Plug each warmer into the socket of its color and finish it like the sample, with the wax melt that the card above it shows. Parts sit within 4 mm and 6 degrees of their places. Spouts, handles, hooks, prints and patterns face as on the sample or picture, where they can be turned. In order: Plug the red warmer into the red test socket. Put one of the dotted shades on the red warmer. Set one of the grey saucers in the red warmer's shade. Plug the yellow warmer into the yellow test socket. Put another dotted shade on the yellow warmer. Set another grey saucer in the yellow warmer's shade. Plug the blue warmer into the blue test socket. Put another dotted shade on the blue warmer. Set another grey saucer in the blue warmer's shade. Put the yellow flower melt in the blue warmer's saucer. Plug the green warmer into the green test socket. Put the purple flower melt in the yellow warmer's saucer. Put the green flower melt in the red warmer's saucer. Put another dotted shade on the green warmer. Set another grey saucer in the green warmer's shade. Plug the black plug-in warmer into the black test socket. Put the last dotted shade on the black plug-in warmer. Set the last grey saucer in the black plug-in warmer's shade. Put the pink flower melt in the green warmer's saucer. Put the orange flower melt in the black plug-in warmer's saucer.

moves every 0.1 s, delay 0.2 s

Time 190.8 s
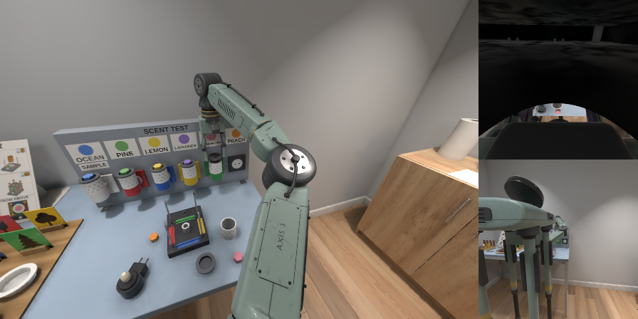C530 R475574388500600501595500531054e526549322

hold
hold
R500500500
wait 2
R500500500499500500518
hold
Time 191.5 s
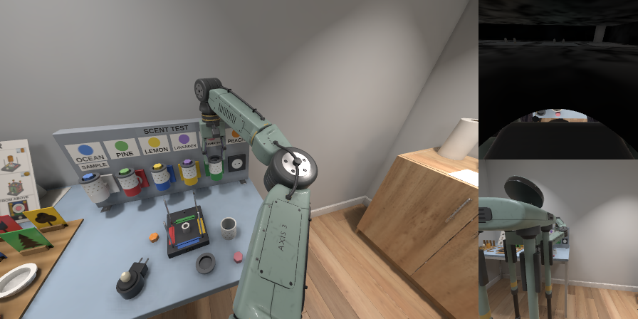C530 R475577388500600501595500531054e527551322

hold
hold
hold
hold
